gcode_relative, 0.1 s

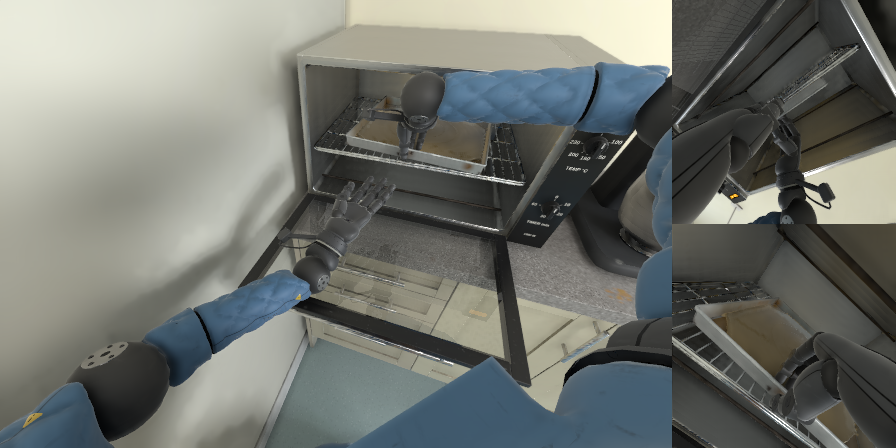R 578 -443 1104, 16 -16 -97, 72 -65 22, 14, tips 17 32 124, 25 62 124, 6 62 124, -14 62 120. L 508 -278 1124, 21 -39 90, -40 80 45, 28, tips 57 -103 74, 33 -143 96, 6 -153 102, -22 -144 97. Camera 118 -38 1419, 65 -31 -69, -43 -90 0

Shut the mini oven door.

T1 G91 G1 X0.0 Y0.0 Z0.0 A0.0 B0.0 C0.0 S14.4
T2 G91 G1 X0.0 Y0.0 Z0.0 A0.0 B0.0 C0.0 S28.0
